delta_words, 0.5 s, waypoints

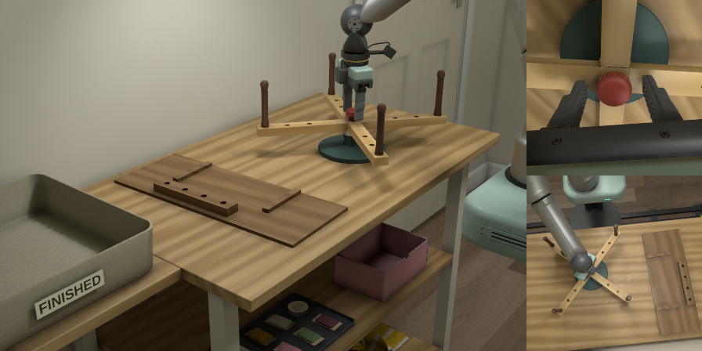R 213 580 1669, 0 100 0, 29 0 -96, 59. Base. Camera 687, -1 41 91, 100 2 0

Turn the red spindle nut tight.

R right 1 up 28 near 1 tipaway 0 B500500500
